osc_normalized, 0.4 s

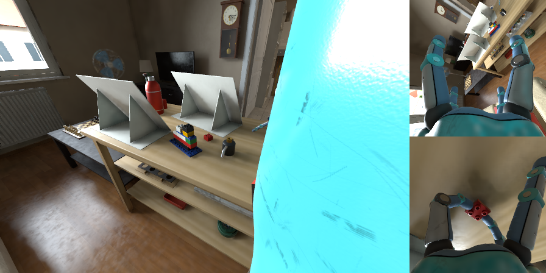R 118 -718 7, 0 -1 -100, 5 100 -1, 26, tips 0 -20 111, 96 0 109, 0 20 110, -99 0 106. L 420 310 407, 13 -96 -26, -96 -7 -26, 126, tips 0 73 123, 73 0 123, 0 -73 123, -73 0 123. Base. Head -60 30. Camera 121 -78 339, 44 -75 -50, -86 -51 0

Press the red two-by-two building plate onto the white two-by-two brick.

[0.193, 0.162, 0.470, 0.004, -0.012, -0.061, 0.82, 0.000, 0.000, 0.000, 0.000, 0.000, 0.000, 0.000, 0.000, 0.000, 0.000, 0.000, 0.000, 0.000, 0.000, 0.000, 0.000, 0.000, 0.000, -1.00, 0.000, 0.000, 0.000, 0.000, 0.000, 0.000, 0.000, 0.000, 0.000, 0.000, 0.000, 0.000, 0.000, 0.000, 0.000, 0.000, 0.000]
